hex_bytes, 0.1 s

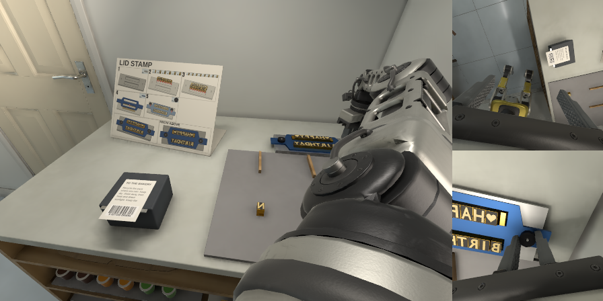R 423 381 590, 0 100 0, 95 0 31, 27. L -271 3 155, 0 100 0, 58 0 82, 110. Base. Head -55 35. Camera 1278, 0 58 82, 100 0 0

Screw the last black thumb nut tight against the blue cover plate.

7FE7FE7F47FF804797AAE800800800800800800000800800800800800
